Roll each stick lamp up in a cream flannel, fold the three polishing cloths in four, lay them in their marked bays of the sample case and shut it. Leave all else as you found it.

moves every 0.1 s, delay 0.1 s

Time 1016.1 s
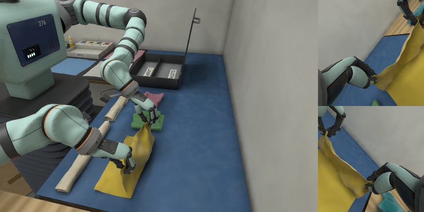C535 R477606329513599504599488489000t512535604i519542605m503542605e386561290 L490605375512599496408512537000t512465603i518454605m503456604e475540455

R486512503499500497500 L486512503499500496500
R486512504499500497500 L487512504499500496500e498508495
R487511503499500497500 L487511504499500497500
R488510504499500497500 L487510504500500497500
R488509504499500497500 L487509504500500497500
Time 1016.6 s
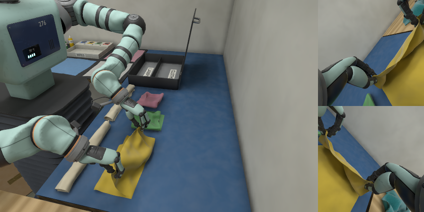C535 R470612330520598503598481489000t512535604i519542605m503542605e377566290 L483612376519598494409520537000t512465603i518454605m503456604e474545453

R488509504499500497500 L488509504499500497500
R489509504499500497500 L489509503499500497500
R490509503499500497500 L490509503
R489509503499500497500 L490509504500500498500
R489508504499500498500 L490508504499500497500
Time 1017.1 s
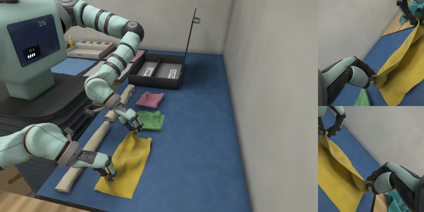C535 R465618332525597501596475490000t512535604i519542605m503542605e370571292 L477618377524597494410525537000t512465603i518454605m503456604e472551452

R490507504499500498500 L490507503499500497500
R492506503500500498500 L491506503499500498500
R494505502500500498500 L493505503
R496502502 L496502502500500499500
hold
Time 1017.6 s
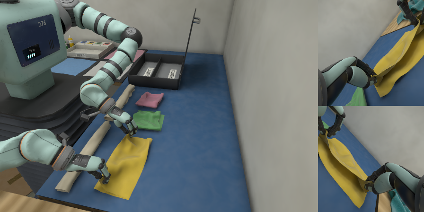C535 R460623333529596500595471490000t512534604i519542605m503542605e364574295 L473623378528596492411529537000t512465603i518454605m503456604e470556451

hold
L499499501
hold
R498501501 L498501502e499498498
R497503501 L497502502
R496504502499500499500 L497503502500500499500
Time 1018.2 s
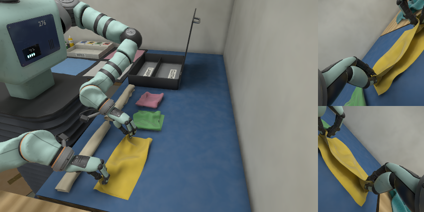C535 R459624333529596500595471490000t512534604i519542605m503542605e363575295 L472623379529596493412529537000t512465603i518454605m503456604e470556451

R495505502 L496505502
R495504501 L496504502499500499500
R496503502 L497502502i499509497
R496501502t501508497i498494498m501498499 L497501503t502493498i499506498m500501500
R496499501t501502499i499500499m501502500 L496500502t501500500i500501500m500497501
